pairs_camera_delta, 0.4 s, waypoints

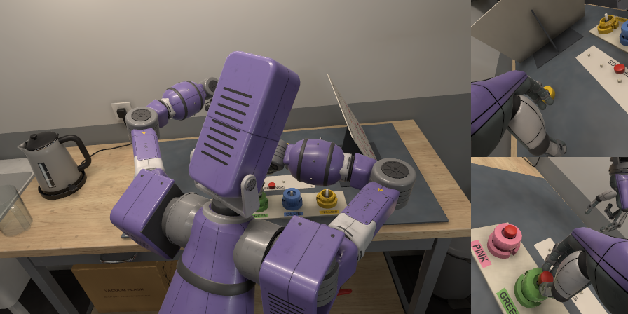R 68 102 1128, 12 80 59, -42 -50 76, 17, tips 14 32 124, 23 63 125, 6 63 125, -10 43 56. L 33 -83 1332, 12 80 59, -99 9 8, 62, tips 15 -8 124, 23 -85 125, 6 -85 125, -10 -40 66. Base. Camera 855, -12 -79 -59

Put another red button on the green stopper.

R: position x=+1 y=+7 z=+5 grip=-15 thumb thumb_x=+1 thumb_y=+12 thumb_z=-3 index index_x=-1 index_y=-5 index_z=-1 middle middle_x=+0 middle_y=-5 middle_z=-2 ring ring_x=+0 ring_y=+0 ring_z=+0 | L: position x=+0 y=+0 z=+0 thumb thumb_x=-1 thumb_y=+1 thumb_z=+0 index index_x=+0 index_y=+0 index_z=+0 middle middle_x=+0 middle_y=+0 middle_z=+0 ring ring_x=+0 ring_y=+0 ring_z=+0 | base forward=+0 left=+0 turn_left=+0.0
